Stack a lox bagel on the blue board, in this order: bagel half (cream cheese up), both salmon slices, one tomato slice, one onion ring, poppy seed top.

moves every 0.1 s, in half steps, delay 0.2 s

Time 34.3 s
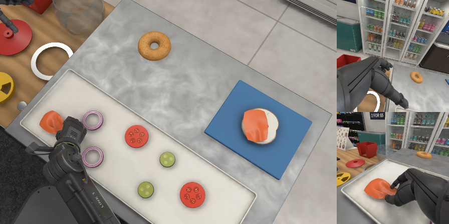C569 R422722322446581525542500591009t513525604i513556606m506537562r491534555l482533550e478691226 L409667378575563479481490402081t513510603i518411604m503411605r489410602l476412586e302662347

Rt500509497i501492497m500500497r500500498l501500498
R500500498t499504499i500497499r500500498
Rt499503500i500498500m500500497r500500498l500500498
R500500498t499502500m500500497r500500498l500500498
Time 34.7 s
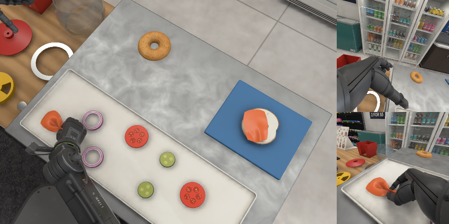C569 R422723321446581525542500591000t514532602i514548603m506537559r492534552l482533547e477692226 L409667378575563479481490402081t513510603i518411604m503411605r489410602l476412586e302662347

R500500498r500500498
R500498498t500504499i501496499m500500498r500501498l500501498
R500496498
R498484498
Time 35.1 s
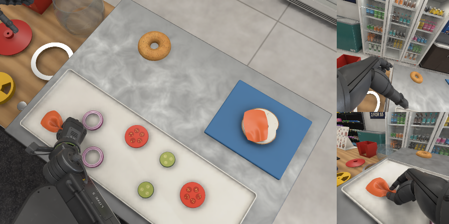C569 R422722321446581525542500591000t514531603i513549604m506537555r492534550l482533545e478691226 L409667378575563479481490402081t513510603i518411604m503411605r489410602l476412586e302662347

R500466500r500501499l500501499
R504436500
R512412499
R532402499
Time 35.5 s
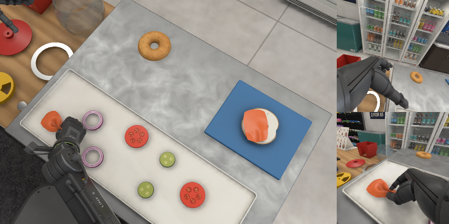C569 R422720321446581525543501590000t514532603i514548604m506537554r492535548l482534543e478691226 L409667378575563479481490402081t513510603i518411604m503411605r489410602l476412586e302662347

R548410499t500505499i500495499
R544436498t500507498i501493498m500501499e548444505
Rt500509497i501491497r500501499
Rt500506498i501495498
